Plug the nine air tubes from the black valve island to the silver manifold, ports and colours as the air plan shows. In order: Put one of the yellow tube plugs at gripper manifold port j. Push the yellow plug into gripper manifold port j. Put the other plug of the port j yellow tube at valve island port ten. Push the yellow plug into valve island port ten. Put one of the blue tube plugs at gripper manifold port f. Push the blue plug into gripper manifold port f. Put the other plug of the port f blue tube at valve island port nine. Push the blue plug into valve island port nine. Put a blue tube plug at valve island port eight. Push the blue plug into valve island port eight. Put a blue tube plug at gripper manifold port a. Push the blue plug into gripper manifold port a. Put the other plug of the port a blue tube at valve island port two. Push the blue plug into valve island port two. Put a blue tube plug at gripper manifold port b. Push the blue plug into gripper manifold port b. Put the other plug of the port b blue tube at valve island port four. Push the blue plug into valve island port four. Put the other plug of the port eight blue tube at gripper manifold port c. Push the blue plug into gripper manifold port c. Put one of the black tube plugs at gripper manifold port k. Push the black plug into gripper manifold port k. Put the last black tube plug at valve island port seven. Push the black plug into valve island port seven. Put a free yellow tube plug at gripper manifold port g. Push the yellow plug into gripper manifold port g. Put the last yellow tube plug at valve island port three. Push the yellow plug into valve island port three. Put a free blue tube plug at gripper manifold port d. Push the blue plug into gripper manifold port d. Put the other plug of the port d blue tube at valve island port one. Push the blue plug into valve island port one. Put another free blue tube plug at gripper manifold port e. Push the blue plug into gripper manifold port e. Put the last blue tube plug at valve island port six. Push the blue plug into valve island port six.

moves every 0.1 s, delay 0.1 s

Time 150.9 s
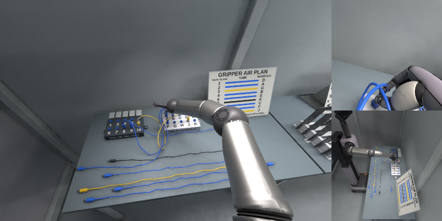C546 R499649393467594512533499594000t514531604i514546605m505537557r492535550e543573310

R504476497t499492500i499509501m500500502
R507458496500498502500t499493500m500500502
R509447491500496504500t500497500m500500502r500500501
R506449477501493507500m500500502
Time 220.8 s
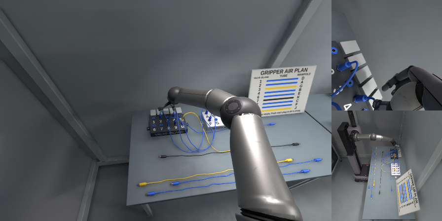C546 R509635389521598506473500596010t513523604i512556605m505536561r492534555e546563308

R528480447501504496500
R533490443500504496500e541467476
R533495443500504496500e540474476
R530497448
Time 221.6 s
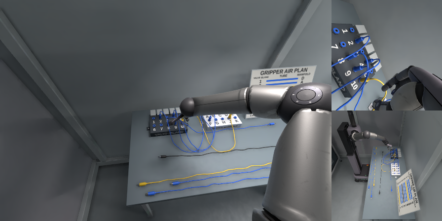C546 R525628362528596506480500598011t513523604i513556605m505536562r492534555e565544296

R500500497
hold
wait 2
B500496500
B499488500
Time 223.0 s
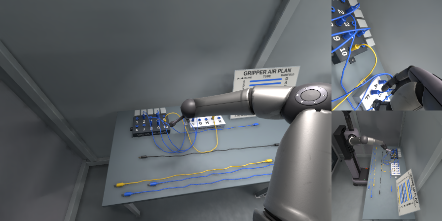C546 R526628361528596505480500598011t513523604i513556605m505536562r492534555e570544295

B494428500
B493426500
B493426500
B493426500
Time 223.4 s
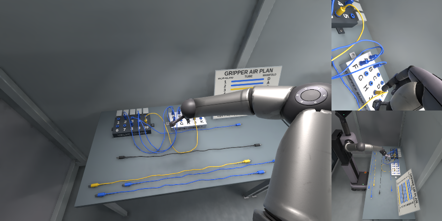C546 R525628361528596505480500598011t513523604i513556605m505536562r492534555e567544295

B494428501
B494431501
B495435500
B495440500
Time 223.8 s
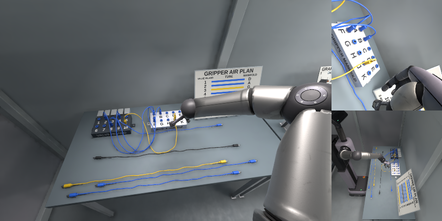C546 R525628361528596506480500598011t513523604i513556605m505536562r492534555e566544295

B495446500
B495453500
B496460500
B498468500
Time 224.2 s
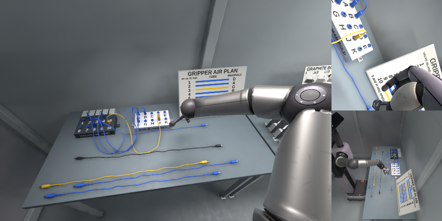C546 R525628361528596505480500598011t513523604i513556605m505536562r492534555e566544295

B498477500
B499486500
hold
hold
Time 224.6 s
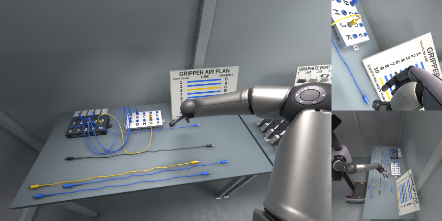C546 R525628361528596505480500598011t513523604i513556605m505536562r492534555e565544295

hold
hold
hold
hold
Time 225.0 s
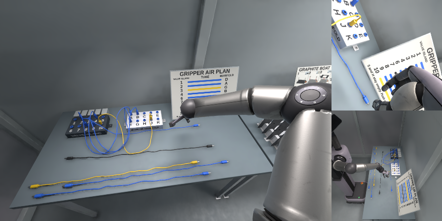C546 R526628361528596505480500598011t513523604i513556605m505536562r492534555e567544295

hold
hold
R507507509500501499500
R517516519501503497500
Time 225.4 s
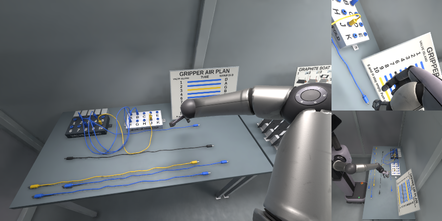C546 R525628361528596505480500598011t513523604i513556605m505536562r492534555e567544295

R527526532501504495500
R533534539501505494500
R535539540501506494500
R534543536501506494500
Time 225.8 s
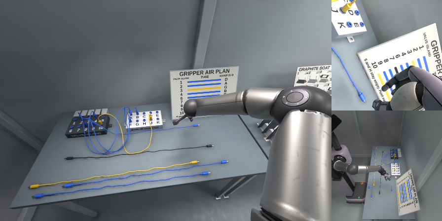C546 R532634369532595505483500599011t513523604i513556605m505536562r492534555e565549299

R528544526
R521543517
R514539509501501498500
R509532503
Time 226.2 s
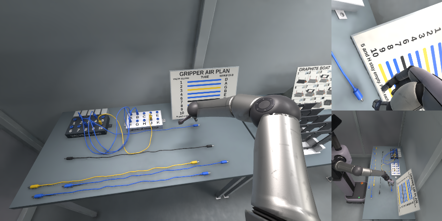C546 R542647378537593503489501599011t513523604i513556605m505536562r492534555e561559304

R505521501
R502511499
hold
hold
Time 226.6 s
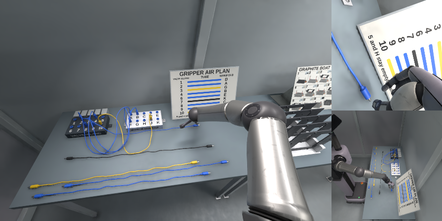C546 R544656379538593504489501599011t513523604i513556605m505536562r492534555e559565306

hold
R491511501501499493500
R485522503503498486500
R487528503503496479500e464529512
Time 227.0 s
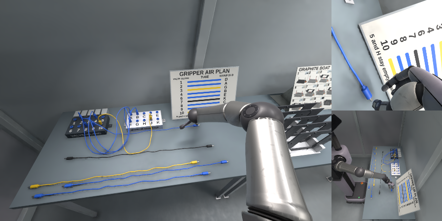C546 R543657380540592504489500599011t513523604i513556605m505536562r492534555e558565306

R495525503504496476500e466528509
R503520502504496475500e471526507
R506515501504496476500e475524503
R505511500503497482500e481519502
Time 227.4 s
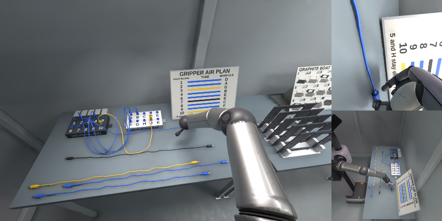C546 R543665381563577510484500599011t513523604i513556605m505536562r492534555e546575309

R503508500
hold
hold
R500500499
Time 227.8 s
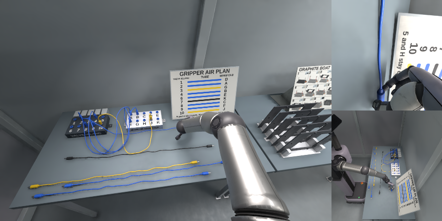C546 R545667381570571512483500599010t512523604i513556605m505536562r492534555e543579310

Rt500503500i500498500
Rt501506499i501494499m500500498r500500498
Rm500500497
Rt501507498i501492498r500500497
Rt501511497i502489497m500500497
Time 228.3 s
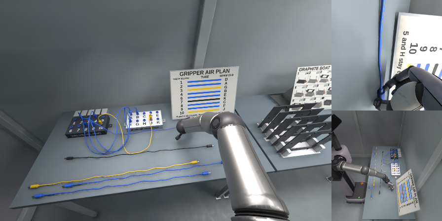C546 R545667381570571512483500599005t513527603i513553605m505536560r492534554e543579310

Rt501514496i502486495r500500498
Rt502515495i503484494m500500497r500500498
Rt502515494i503483493r500500498
Rt502516494i503482493m500500497r500500498
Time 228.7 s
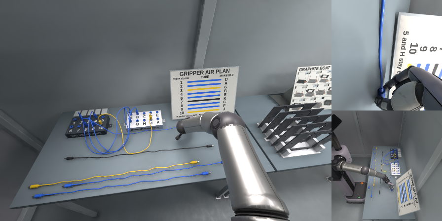C546 R545667381570571512483500599001t513530603i514551604m505537557r492534551e543579310

Rr500500498
Rm500500498r500500498
R499498499
R499491499500500501500
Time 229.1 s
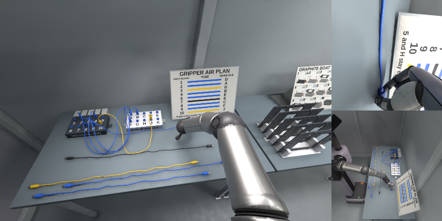C546 R545667381570571512483500599001t513530603i513550605m505537554r492534549e543579310

R498482499500500502500m500501499r500501499
R495469498501501507500t501511497i502488496
R490459496501502512500t501505499i501494498m500501499
R483454491501503518500r500501499
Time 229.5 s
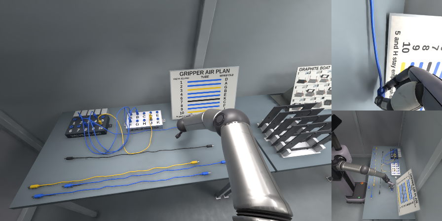C546 R544662381567573512483499599002t513529604i513550605m505537553r492535548e545575309

R477454486500504521500t501506498
R470458480500504523500t500509498i501492498
R465463475500505524500t501511497i502490497r499501500
R462467472500505525500t501513496i502488496e527474486
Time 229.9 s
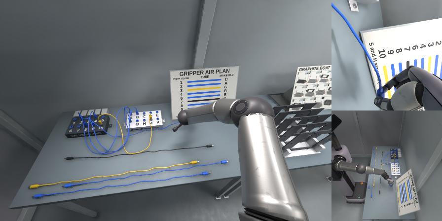C546 R537650377550586510487495599003t513529604i513551605m505538553r492536547e552562307

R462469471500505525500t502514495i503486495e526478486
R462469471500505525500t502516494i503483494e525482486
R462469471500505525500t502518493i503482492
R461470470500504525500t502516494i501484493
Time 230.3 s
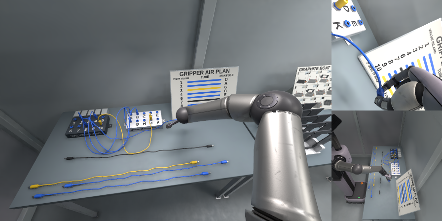C546 R525641369527596508494493600002t513529604i516550605m505538553r491536547e559554303

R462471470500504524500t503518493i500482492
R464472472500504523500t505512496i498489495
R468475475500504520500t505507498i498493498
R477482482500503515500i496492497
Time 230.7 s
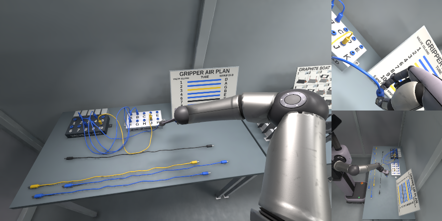C546 R513632360502600508501492600001t511530604i517550605m505538553r491536547e565550299

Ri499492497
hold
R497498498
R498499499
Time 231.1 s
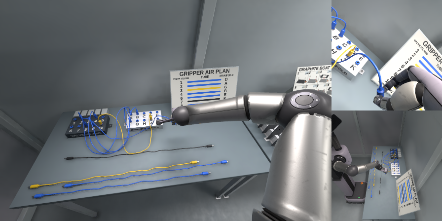C546 R508629357492599508504492600002t515529604i513551605m505538553r491536547e568549297

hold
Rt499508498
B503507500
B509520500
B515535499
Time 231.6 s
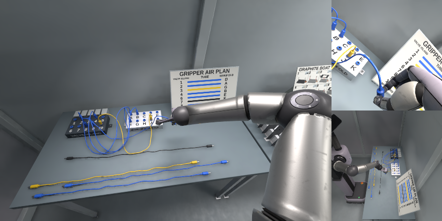C546 R508629357492599508504492600003t514529604i513551605m505538553r491536547e567549298

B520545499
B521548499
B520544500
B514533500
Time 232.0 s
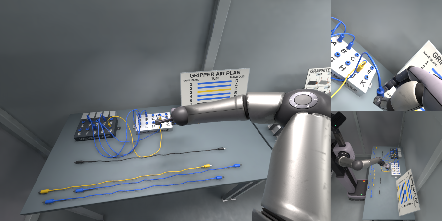C546 R508629357493599508504492600003t514529604i513551605m505538553r491536547e568549298

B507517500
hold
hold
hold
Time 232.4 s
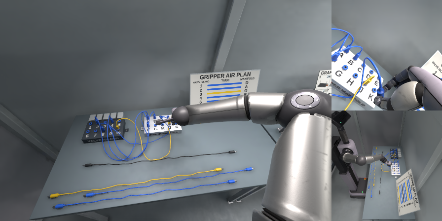C546 R509629356493599508504492600003t514529604i513551605m505538553r491536547e569549297

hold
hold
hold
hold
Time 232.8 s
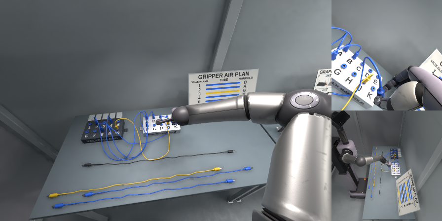C546 R508629357492599508504492600003t514529604i513551605m505538553r491536547e568549297

R494499511500501507500t499509497i501492498
R488498524500503515500
R482498535501504522500
R480498540501505525500i502490497
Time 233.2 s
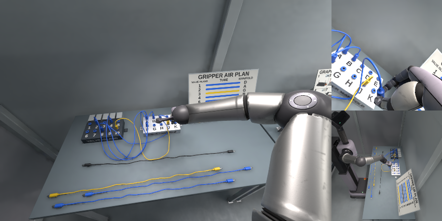C546 R506629361485598508506493600002t513529604i513551605m505538553r491536547e568552299

R480498542501505526500t501511496i502488496
R480498542501505526500t502513495i503486495
R480500541501505527500t502515494i503484493
R480503540501505527500t502516493i503482492
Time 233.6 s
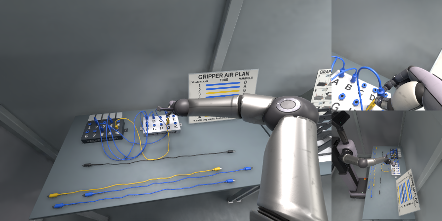C546 R499628373460591510513495599002t512530604i514551605m505538553r491536547e566559302

R482511537501505525500t502518492i502480491
R484519534501504523500t503519492i501482492
R488529528501503518500
R491536521501502513500t506518493
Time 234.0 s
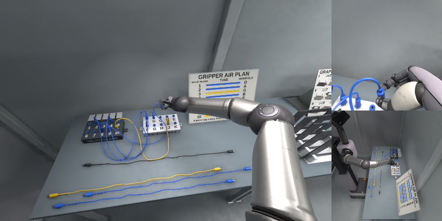C546 R494630384440579512518498598001t510530603i515550605m505538553r491536547e563566305

R494537514501502508500
R497533508501502505500
R498522504t504516494i502485494
Rt503510497i501491497
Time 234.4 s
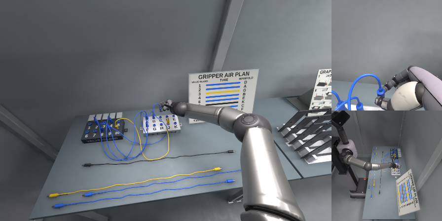C546 R491641389432572514520500598002t512529604i513550605m505538553r491536547e558578307

R499504500500500501500t502508498i501493498
hold
hold
hold
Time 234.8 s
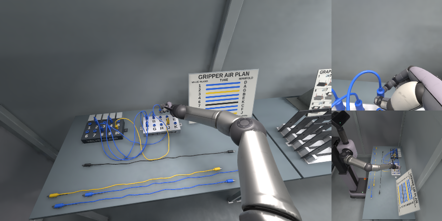C546 R491644390431571514520500598003t513529604i513551605m505538553r491536547e557582307

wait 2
Rt501507498i501494498
Rt501506498
Rm500500501
Rt501505498i501495498r500499501
Ri501495499
Rm500500501
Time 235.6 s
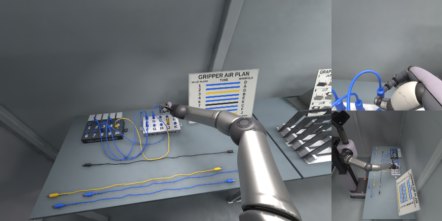C546 R491644390431571514520500598003t513529604i513551605m505538553r491536548e557581307

Rt500505499m500500501
hold
R498503498501500500500t500504499m500500501r501500501
R497512497505500501500
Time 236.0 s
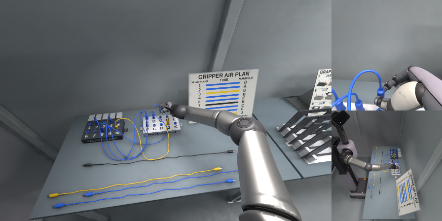C546 R491644390431571514520500598003t513529604i513551605m505538554r491535548e557581307

R498517497507500502500
R500515498
R501508499
hold
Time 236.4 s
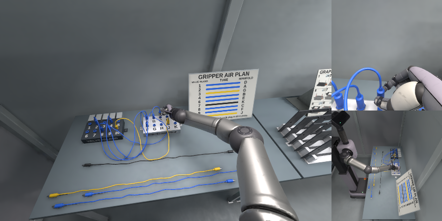C546 R491648390429569518520495598003t513529604i513551605m505537555r492535549e559590305

hold
hold
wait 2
R500500498
hold
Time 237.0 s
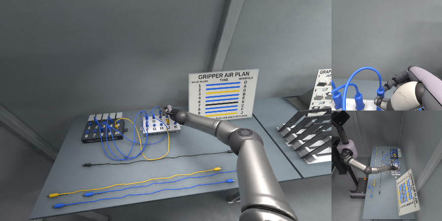C546 R491649390429568518520494598003t513529604i513551605m505537555r492535549e560592304

R499501498
R499501499
R499502499
R499502499
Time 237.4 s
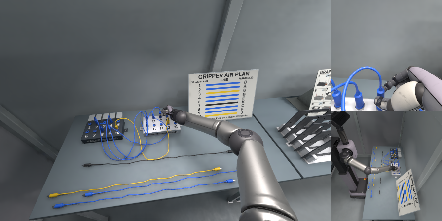C546 R491650390429568518520494598003t513529604i513551605m505537555r492535549e560592304

R499503499
R499505499
R499506499
hold
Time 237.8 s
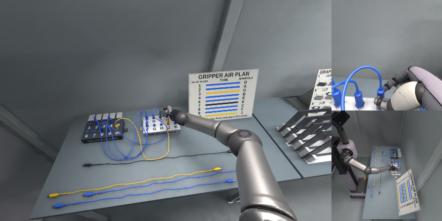C546 R491651390429568519520494598003t513529604i513551605m505537555r492535549e559593304

Rm500500501
Rt500506498i501493497
Rt500507498i501491497m500500499r499500499
Rt500508498i501490497
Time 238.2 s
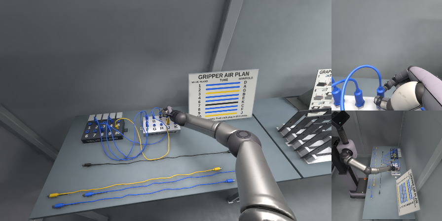C546 R491651390429568519520494598002t514529604i514551605m505537555r492535549e559594304

Rt500509497i501490497m500500498r500501498
Rt500513495i502486495
Rt501519492i503481491
Rt501519492i504480491
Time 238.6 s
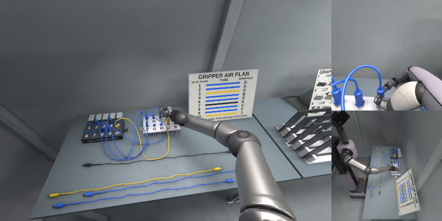C546 R491651390429568519520494598001t514530604i515551605m506537553r492536547e559594304

R500503499t501519492i502479491
R500504500
R500507499t501520492
R500507499
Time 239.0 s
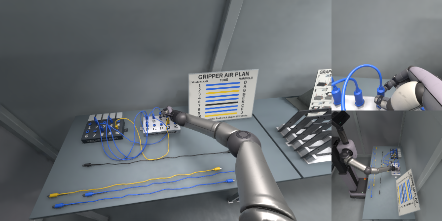C546 R491652390429568519520494598001t514530603i514550605m505537553r492536547e559594304

R499506499
hold
hold
hold
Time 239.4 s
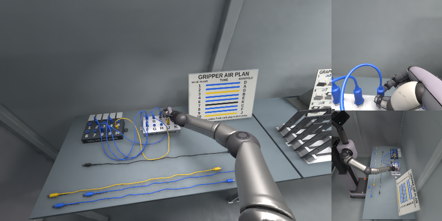C546 R491653390429568519520494598001t514530604i514550605m505537553r492536547e559595304

R499502499t500510497i501489496
R499500499499500499500t499500500i500499500
R498497500498500493500t500499500i500501500
R497494500496500487500t500498500i500503500e489472510
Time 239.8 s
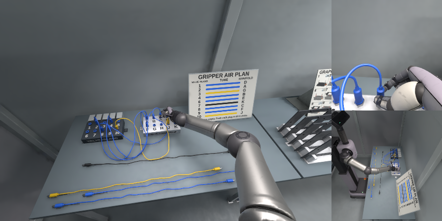C546 R491652390429568519520494598003t514529604i514551605m505537553r492536547e559595304

R496491501494500482500t500498500e480459513
R496489501493501480500
R497488501493501479500
R498487501493501478500t500498500m500499503r500499503
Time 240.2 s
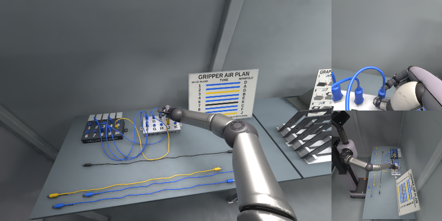C546 R491651390444582514520497598006t514527604i514554605m505537553r492536547e552582308

R498487501493501478500t499498500m500499505r500499504
R497488501493501479500r500499504
R497491500495501484500i499500500r500499503
Rm500500502r500499503
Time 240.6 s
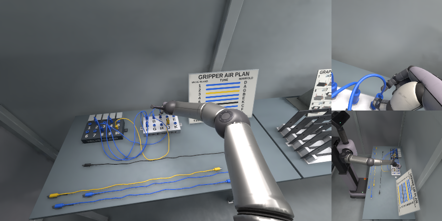C546 R491648390461592509520499598007t514525604i514554605m506536558r492535551e545575309

Rt499499500m500500502r500499503
Rm500501503r500499503
Rm500500502
Rm500500502
Rt500503500i500496500m500500502r500500501
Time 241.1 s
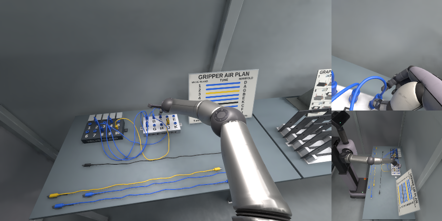C546 R491647390467594507521500598008t513524604i513554605m506537561r492534555e542574310

Ri500495500
R498499498t500503500
Rt500503501i501496500
R498500498t500503501
